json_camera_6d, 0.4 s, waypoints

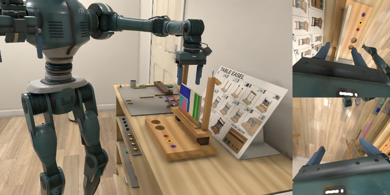R -399 -131 727, -4 94 33, 71 -21 67, 110. L 171 -63 924, -3 94 33, -96 6 -26, 68. Base. Camera 483, 4 -94 -33
{"right": {"position": [-0.399, -0.131, 0.727], "rotation": [-0.705, -0.257, 0.661, 0.708, -0.208, 0.675], "gripper": 0.110}, "left": {"position": [0.171, -0.063, 0.924], "rotation": [0.263, 0.324, -0.908, -0.964, 0.056, -0.260], "gripper": 0.068}, "base": [0.000, 0.000, 0.000]}

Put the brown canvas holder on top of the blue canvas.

{"right": {"position": [-0.399, -0.131, 0.727], "rotation": [-0.705, -0.257, 0.661, 0.708, -0.208, 0.675], "gripper": 0.110}, "left": {"position": [0.088, -0.105, 0.983], "rotation": [0.200, 0.333, -0.922, -0.979, 0.034, -0.200], "gripper": 0.068}, "base": [0.000, 0.000, 0.000]}
